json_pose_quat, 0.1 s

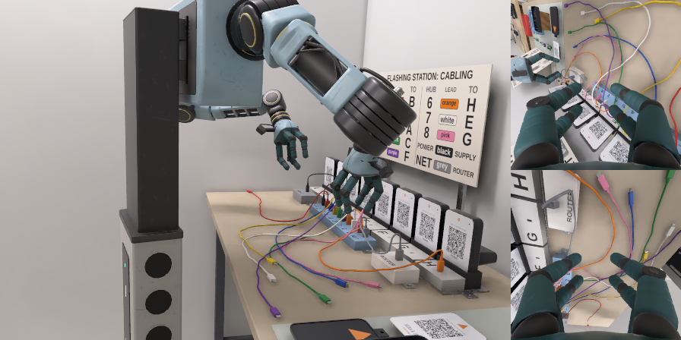R 333 -173 156, 0 20 -98, -100 0 0, 38, tips 19 -27 131, 19 27 131, -19 28 131, -19 -27 131. L 332 112 215, -1 -71 -71, 0 71 -71, 39, tips 18 28 131, 19 -27 131, -19 -28 131, -19 28 131. Base. Camera -282 -970 407, 40 90 -18, 91 -40 3
{"right": {"position": [0.333, -0.173, 0.156], "rotation": [0.072, -0.704, 0.703, 0.073], "gripper": 0.038, "thumb": [0.019, -0.027, 0.131], "index": [0.019, 0.027, 0.131], "middle": [-0.019, 0.028, 0.131], "ring": [-0.019, -0.027, 0.131]}, "left": {"position": [0.332, 0.112, 0.215], "rotation": [0.003, -0.001, -0.924, 0.381], "gripper": 0.039, "thumb": [0.018, 0.028, 0.131], "index": [0.019, -0.027, 0.131], "middle": [-0.019, -0.028, 0.131], "ring": [-0.019, 0.028, 0.131]}, "base": [0.000, 0.000, 0.000]}

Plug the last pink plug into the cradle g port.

{"right": {"position": [0.333, -0.193, 0.148], "rotation": [0.061, -0.740, 0.669, 0.041]}, "left": {"position": [0.332, 0.089, 0.215], "thumb": [0.018, 0.027, 0.131], "index": [0.019, -0.027, 0.132], "middle": [-0.019, -0.029, 0.131]}}
